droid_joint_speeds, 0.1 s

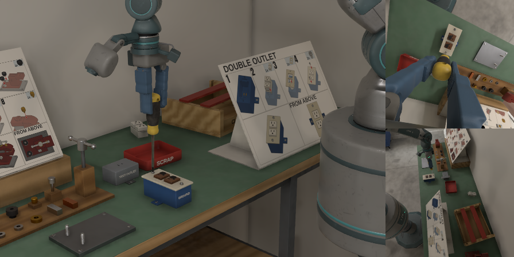R joints -45 32 99 2 49 32, 419 400 1087, -2 2 -100, -20 98 2, 31. Torso joints 305. Base. Camera -756 1248 1555, 72 -60 -34, -65 -76 -1

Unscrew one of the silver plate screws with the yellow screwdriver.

[-0.01, 0.00, -0.01, -0.05, 0.09, -1.95, 1.00, 0.000, 0.000, 0.000, 0.00]
